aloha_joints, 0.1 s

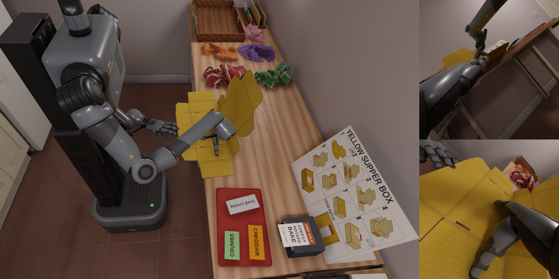R joints 24 27 -34 94 63 -76 -54, 511 -66 821, 2 -5 -100, -4 100 -5, 96, tips 19 -31 113, 33 140 100, 6 150 105, -21 138 103. L joints -47 7 -37 95 -9 30 -10, 285 25 741, 65 -30 -70, -63 30 -71, 26, tips 58 -103 74, 33 -142 97, 6 -150 104, -22 -143 97. Torso joints 709. Base. Camera 368 -780 1743, 10 62 -78, 99 -8 6
[-0.829, 0.118, -0.644, 1.665, -0.161, 0.518, -0.166, 0.28, 0.058, -0.103, 0.074, 0.033, -0.142, 0.097, 0.006, -0.150, 0.104, -0.022, -0.143, 0.097, 0.424, 0.465, -0.598, 1.646, 1.093, -1.331, -0.943, 1.00, 0.019, -0.031, 0.113, 0.033, 0.140, 0.100, 0.006, 0.150, 0.105, -0.021, 0.138, 0.103, 0.709, 0.000, 0.000, 0.000]

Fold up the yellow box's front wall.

[-0.882, 0.146, -0.666, 1.808, -0.154, 0.379, -0.185, 0.29, 0.058, -0.103, 0.074, 0.033, -0.142, 0.097, 0.006, -0.151, 0.103, -0.022, -0.144, 0.097, 0.423, 0.459, -0.604, 1.618, 1.099, -1.324, -0.959, 1.00, 0.020, -0.028, 0.115, 0.033, 0.139, 0.101, 0.006, 0.145, 0.110, -0.021, 0.138, 0.103, 0.708, 0.000, 0.000, 0.000]
